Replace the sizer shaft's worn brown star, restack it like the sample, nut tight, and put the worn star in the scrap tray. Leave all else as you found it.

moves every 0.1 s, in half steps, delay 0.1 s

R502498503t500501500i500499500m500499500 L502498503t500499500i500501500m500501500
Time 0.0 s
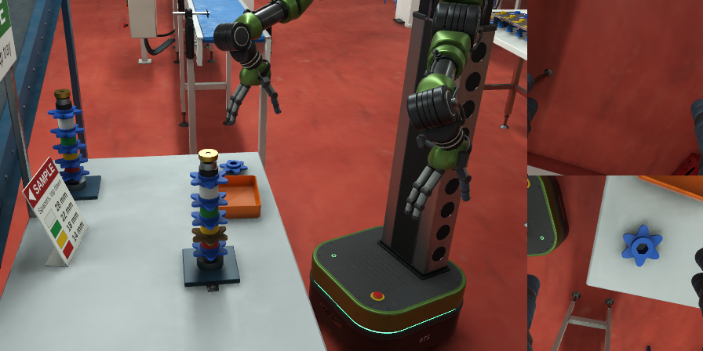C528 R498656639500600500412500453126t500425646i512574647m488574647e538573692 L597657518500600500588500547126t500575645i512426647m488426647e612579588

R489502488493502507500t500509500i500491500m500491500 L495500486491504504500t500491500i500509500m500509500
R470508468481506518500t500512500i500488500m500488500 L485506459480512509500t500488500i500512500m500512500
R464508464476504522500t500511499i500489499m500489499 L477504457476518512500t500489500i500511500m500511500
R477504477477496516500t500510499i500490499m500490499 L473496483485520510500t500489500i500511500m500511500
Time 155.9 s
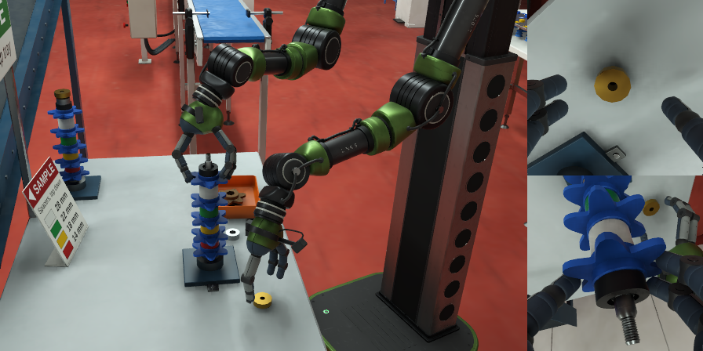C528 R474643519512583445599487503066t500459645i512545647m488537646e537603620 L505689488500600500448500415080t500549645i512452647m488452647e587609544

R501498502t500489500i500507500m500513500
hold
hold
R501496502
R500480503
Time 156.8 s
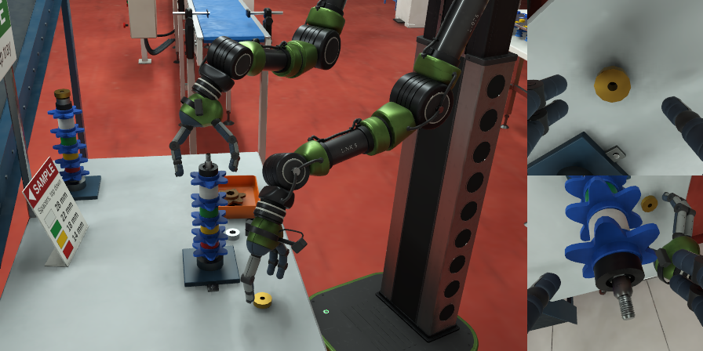C528 R474639521512583445599487503094t500444646i512555647m488554647e537603620 L505689488500600500448500415080t500549645i512452647m488452647e587609544

R489492607503498500500
R501526599511494505500
R514558580520488508500
R528588554527484511500
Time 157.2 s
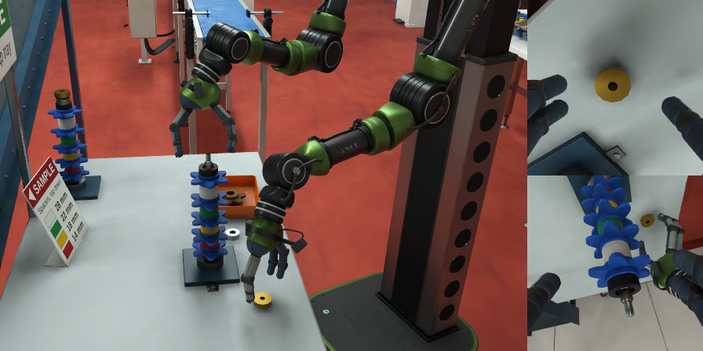C528 R473638539512585449599489505094t500444645i512555647m488554647e541609632 L505688488500600500448500415080t500549645i512452647m488452647e587609544

R536602538531484513500
R539610529532484514500
R541610527532484514500
R541610527529484514500
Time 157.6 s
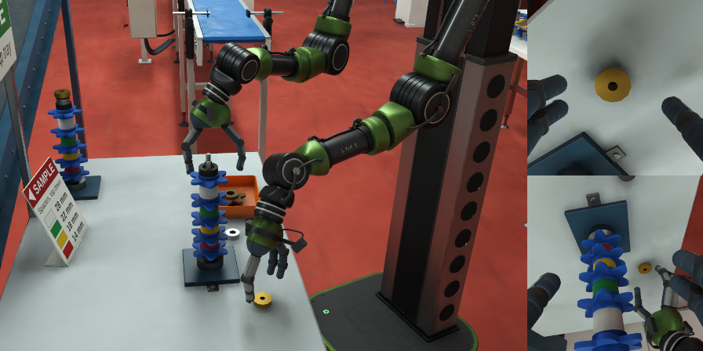C528 R477654545510593464599494512094t500444645i512555647m488554647e545611634 L505689488500600500448500415080t500549645i512452647m488452647e587609544

R539612529528484512500
R534612525524486510500
R527608518518490509500
R517590510512494506500
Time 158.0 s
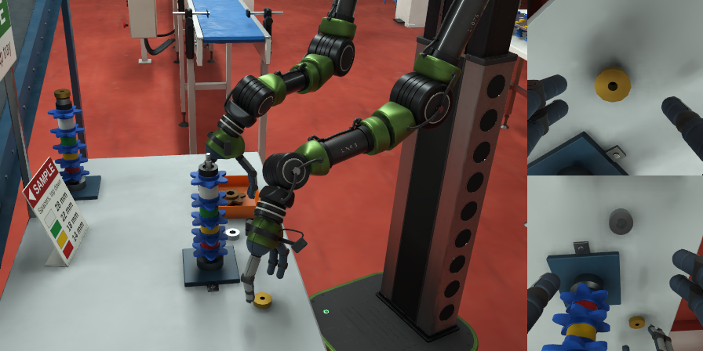C528 R484674550505598481598499521094t500444645i512555647m488554647e549612635 L505688488500600500448500415080t500549645i512452647m488452647e587609544

R509568506
R502538503
hold
hold
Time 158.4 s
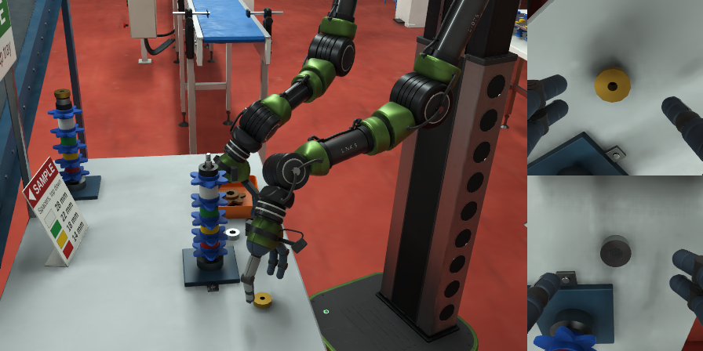C528 R486688552503599487597500523094t500444645i512555647m488554647e548611633 L505689488500600500448500415080t500549645i512452647m488452647e587609544

hold
R501512502t500504500i500497500m500496500 L501512504t500495500i500504500m500504500
R501526502t500512500i500489500m500488500 L501526504i500505500m500505500
R501536502t500512500i500489500m500488500 L498536504t500495500m500505500
